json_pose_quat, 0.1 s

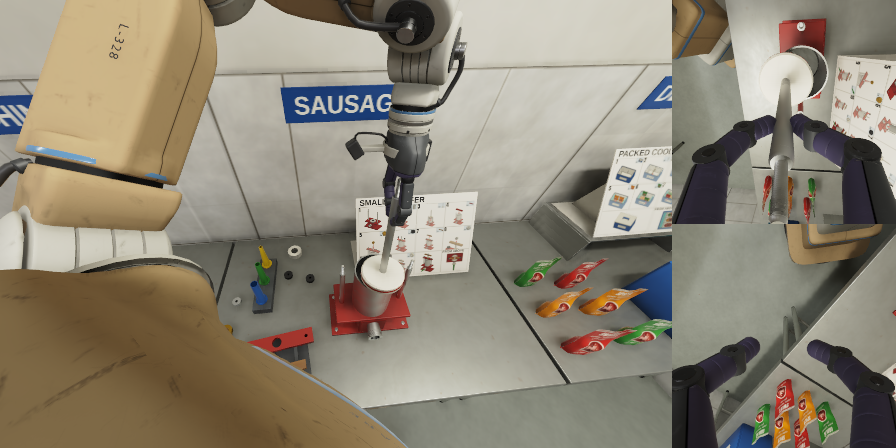R 292 -302 400, 0 0 -100, 17 99 0, 40, tips 0 -29 146, 0 28 146. L 371 168 454, -7 -7 -99, 69 72 -10, 9, tips 0 12 145, 0 -13 146. Base. Head 40 45. Camera 78 51 730, 53 46 -71, 65 -76 0
{"right": {"position": [0.292, -0.302, 0.400], "rotation": [0.000, 0.084, 0.997, 0.000], "gripper": 0.040, "thumb": [0.000, -0.029, 0.146], "index": [0.000, 0.028, 0.146]}, "left": {"position": [0.371, 0.168, 0.454], "rotation": [0.021, -0.373, -0.927, 0.047], "gripper": 0.009, "thumb": [0.000, 0.012, 0.145], "index": [0.000, -0.013, 0.146]}, "base": [0.000, 0.000, 0.000], "head": [0.706, 0.787]}

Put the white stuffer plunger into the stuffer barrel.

{"right": {"position": [0.292, -0.301, 0.401]}, "left": {"position": [0.384, 0.182, 0.452], "rotation": [0.019, -0.374, -0.926, 0.049], "gripper": 0.000, "thumb": [0.000, -0.011, 0.133], "index": [0.000, 0.022, 0.125]}, "head": [0.706, 0.788]}
